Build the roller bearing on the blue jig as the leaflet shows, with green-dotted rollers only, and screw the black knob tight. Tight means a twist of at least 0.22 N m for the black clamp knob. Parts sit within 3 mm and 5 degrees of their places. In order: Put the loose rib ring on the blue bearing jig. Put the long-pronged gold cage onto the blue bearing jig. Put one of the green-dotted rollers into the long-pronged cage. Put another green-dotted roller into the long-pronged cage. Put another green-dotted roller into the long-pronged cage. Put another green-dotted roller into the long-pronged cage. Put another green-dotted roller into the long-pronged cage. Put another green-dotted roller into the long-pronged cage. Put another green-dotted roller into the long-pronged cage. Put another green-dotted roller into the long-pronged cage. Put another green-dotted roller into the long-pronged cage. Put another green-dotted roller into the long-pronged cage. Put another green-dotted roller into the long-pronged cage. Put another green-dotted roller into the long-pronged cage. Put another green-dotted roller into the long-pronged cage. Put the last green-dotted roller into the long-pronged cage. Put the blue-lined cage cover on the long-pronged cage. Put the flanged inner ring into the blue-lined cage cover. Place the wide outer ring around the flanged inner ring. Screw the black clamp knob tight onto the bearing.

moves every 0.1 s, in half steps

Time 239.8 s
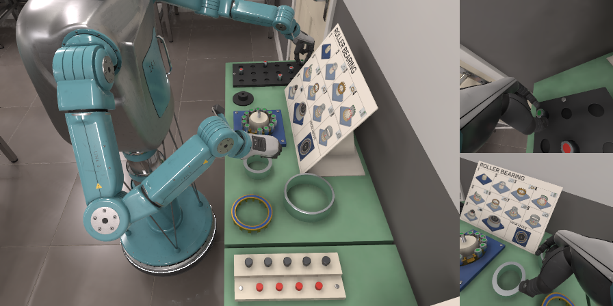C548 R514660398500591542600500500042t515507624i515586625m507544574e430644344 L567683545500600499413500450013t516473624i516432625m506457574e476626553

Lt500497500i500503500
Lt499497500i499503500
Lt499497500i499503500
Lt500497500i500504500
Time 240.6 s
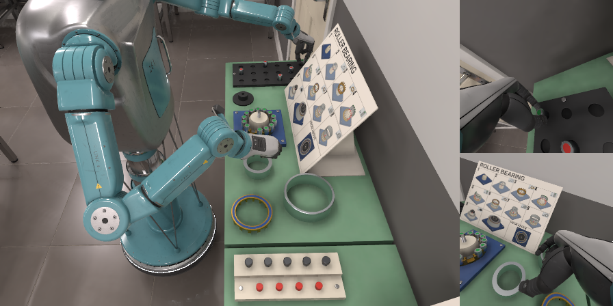C548 R514660398500591542600500500042t515507624i515586625m507544574e430644344 L567683545500600499413500450006t515468624i515438625m506457574e476626553

Lt502482494i503517494m500500497
Lt503475490i504523490
L500496500m500500497
L500476500m500500497
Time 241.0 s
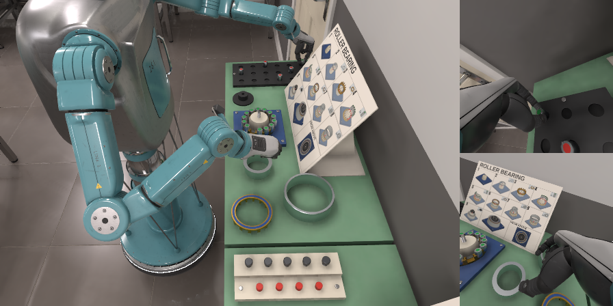C548 R514660398500591542600500500042t515507624i515586625m507544574e430644344 L567682545500600499413500450003t515466624i516440625m506456570e476626553

L499452499m500500497e502480517
L494424490m500500497e501472523
L487410477e503472521
L475422450m500500497e501482513
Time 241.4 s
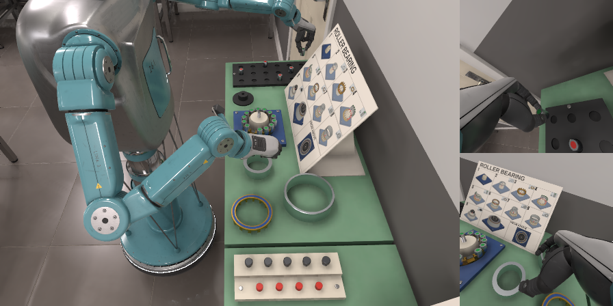C548 R514660398500591543600500500042t515507624i515586625m507544574e430644344 L565667542500600500413500450003t515466624i516439625m506456567e476621557

L459446424
L451472408m500500497
L448490402
L447500400
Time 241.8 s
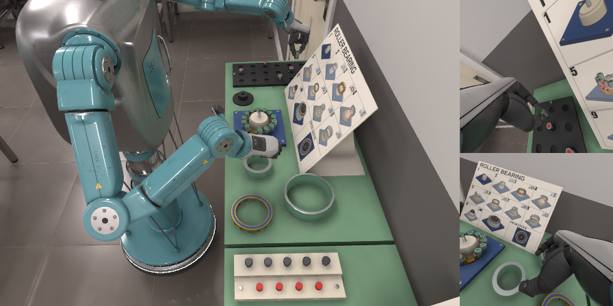C548 R514660398500591542600500500042t515507624i515586625m507544574e430644344 L555661523501600500413500450003t516466624i516439625m506456564e476622556

L445502399m500499499
L445502399e517518461
L448500399501498501500e518516454
L447500400e519518446
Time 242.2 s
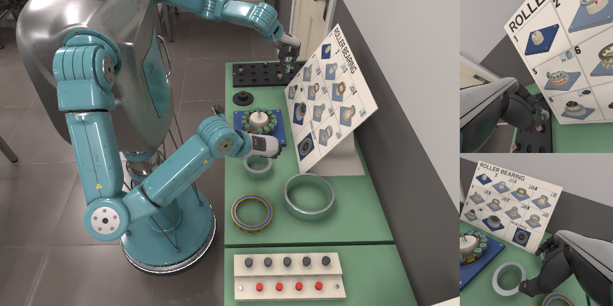C548 R514660398500591542600500500042t515507624i515586625m507544574e430644344 L544661502500600500414500449003t516466624i516439625m506455563e478627549

L447500400e518520442
L448500402
L448500402
L447500400499498501500e514512429
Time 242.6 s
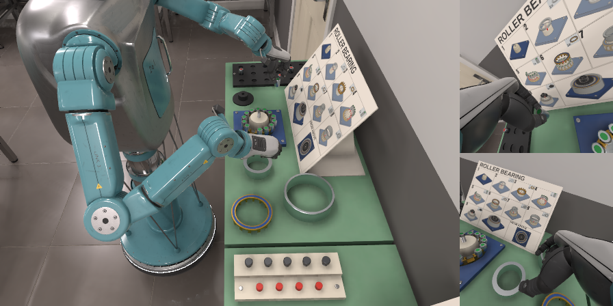C548 R514660398500591542600500500042t515507624i515586625m507544574e431644344 L533662482500600500414500449003t516466624i516439625m506455563e481631536

L445500399e532478437
L447500400e549440444
L448500405e551428437
L448498405e539436423
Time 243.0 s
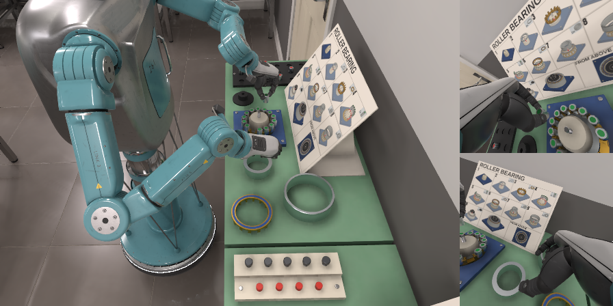C548 R514660398500591542600500500042t515507624i515586625m507544574e430644344 L521662461500600500414500448003t516466624i516439625m506455563e489622522

L448502405e525448414
L453520411e512464414
L461540425e498492425
L476552455
